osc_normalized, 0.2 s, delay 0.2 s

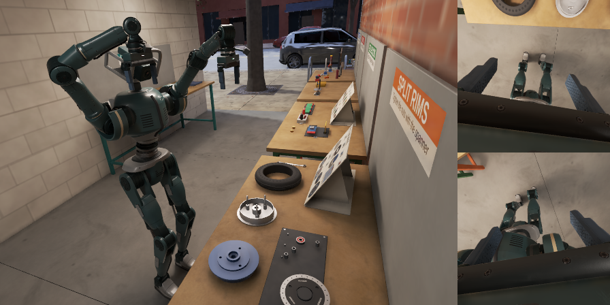R 302 -180 580, 0 0 -100, 0 -100 0, 110. L 524 111 532, 0 0 -100, 0 -100 0, 110. Base. Camera 1182 -907 749, -51 75 -41, 84 53 -8

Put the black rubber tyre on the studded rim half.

[0.000, 0.000, 0.000, 0.000, 0.000, 0.000, -1.00, 0.000, 0.000, 0.000, 0.000, 0.000, 0.000, -1.00, 0.193, -0.024, 0.027]
